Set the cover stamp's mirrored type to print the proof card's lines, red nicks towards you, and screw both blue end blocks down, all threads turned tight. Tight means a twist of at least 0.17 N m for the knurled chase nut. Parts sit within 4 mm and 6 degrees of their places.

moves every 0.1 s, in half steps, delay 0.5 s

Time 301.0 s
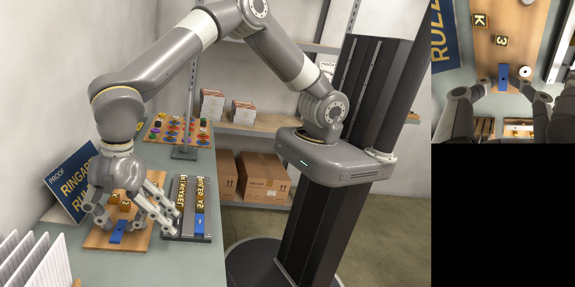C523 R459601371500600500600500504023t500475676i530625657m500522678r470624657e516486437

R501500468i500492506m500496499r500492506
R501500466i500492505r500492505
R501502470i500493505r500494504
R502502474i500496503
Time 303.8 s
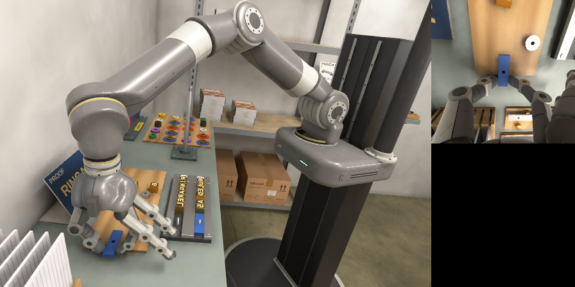C523 R459603356504600500600496504020t500477675i530625657m500520678r470624657e514495426

R500492500t500511496i500492506m500483494r500492506
R500472500i500492506r500492506
R502452502i500492505r500492505
R511452508i500492505r500492505
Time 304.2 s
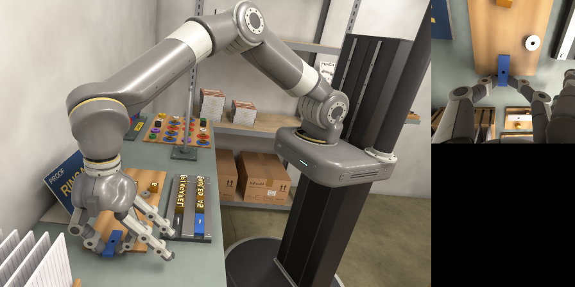C523 R459603356504600500600496504017t500478675i530620661m500518677r470620661e514495426

R524462516498500502500i500492505r500493504
R548480530495498505500i500492505r500493504
R568492543493498507500
R583498553491498507500
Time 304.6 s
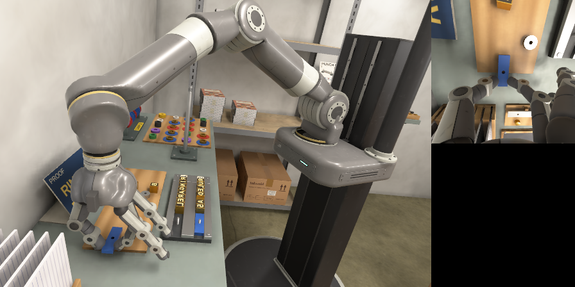C523 R459599356504600500600496504016t500479675i530611668m500518677r470611668e515494427

R588500558489496506500i500498501r500497501
R587498556491496507500
R578500548493498505500r500497501
R556510533495498503500i500499500r500496501
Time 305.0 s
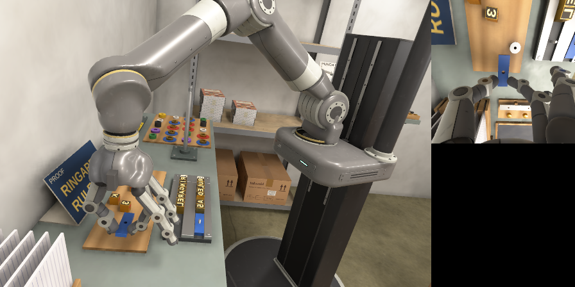C523 R467592361501600497600499504016t500479675i530601674m500518677r470602673e520483433

R531514521496500501500
R513512510498500500500i500498500
R504506503i500497501
hold
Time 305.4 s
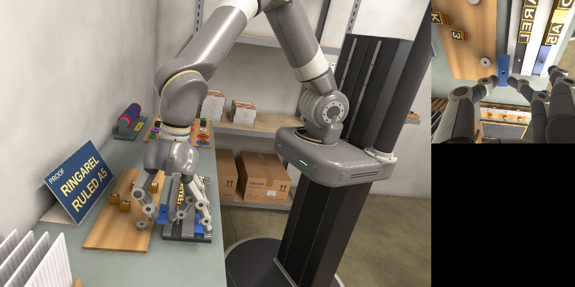C523 R486592373494599490600507506016t500479675i530599675m500518677r470598675e533467446

hold
hold
R500506502
R501510504
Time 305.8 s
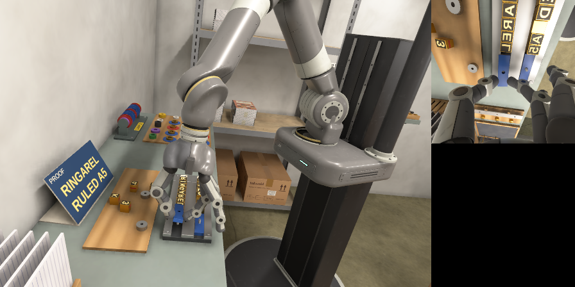C523 R492594377492599487599509507016t500479675i530596675m500518677r470594676e538462449

R501508504
R500504502
R500504500
R500504498
R500504498
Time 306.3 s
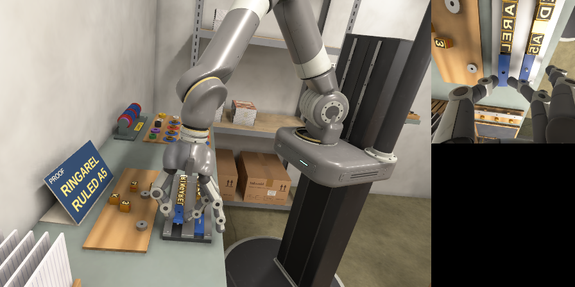C523 R492595377493599487599508507016t500479675i530595676m500518677r470594676e538463449

R500504500
hold
R500500500
hold
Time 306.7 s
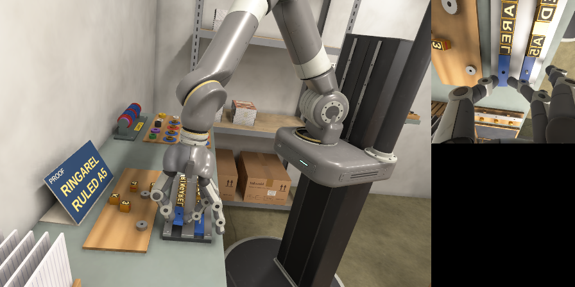C523 R492597377493599487599508507016t500479675i530595676m500518677r470594676e537463449

hold
R500504500
R500506500
R500504500500504500500
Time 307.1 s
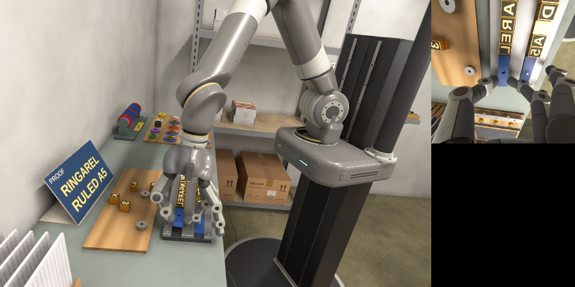C523 R492597377493599487599508507016t500479675i530595676m500518677r470594676e537463449

R498502500500508500500
R498500500500510500500
R500500500500508500500
R500498500500506500500
hold
